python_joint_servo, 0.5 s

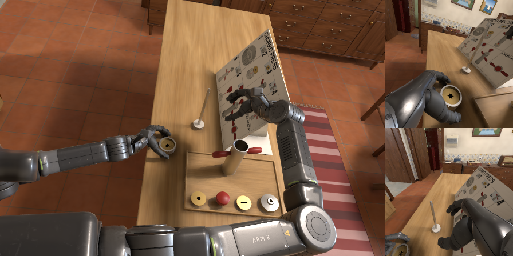R joints 21 79 -14 81 106 -48 13, 499 -515 193, 23 55 -81, 95 -31 6, 64, tips 15 7 125, 24 86 126, 6 86 125, -10 41 66, -21 39 60. L joints 56 -14 -86 54 17 -28 108, 476 -323 20, -7 -76 -64, -100 9 0, 78, tips 15 0 124, 23 -93 126, 6 -93 125, -9 -40 66, -21 -39 60. Torso joints 340. Base. Camera -114 -191 888, 59 -21 -78, -12 -98 17
right.servo_j([0.366, 1.387, -0.248, 1.411, 1.849, -0.836, 0.234])
right.gripper.move(0.064)
right.move_thumb(0.015, 0.007, 0.125)
right.move_index(0.024, 0.086, 0.126)
right.move_middle(0.006, 0.086, 0.125)
right.move_ring(-0.010, 0.041, 0.066)
right.move_little(-0.021, 0.039, 0.060)
left.servo_j([0.975, -0.251, -1.496, 0.951, 0.305, -0.497, 1.881])
left.gripper.move(0.078)
left.move_thumb(0.015, 0.000, 0.124)
left.move_index(0.023, -0.093, 0.126)
left.move_middle(0.006, -0.093, 0.125)
left.move_ring(-0.009, -0.040, 0.066)
left.move_little(-0.021, -0.039, 0.060)
torso.move(0.340)
base.move(0.000, 0.000, 0.000)

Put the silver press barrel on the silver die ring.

right.servo_j([0.794, 1.216, -0.328, 1.036, 1.784, -1.477, -0.519])
right.move_ring(-0.010, 0.041, 0.065)
left.servo_j([0.974, -0.253, -1.495, 0.948, 0.301, -0.497, 1.883])
left.move_middle(0.006, -0.094, 0.125)
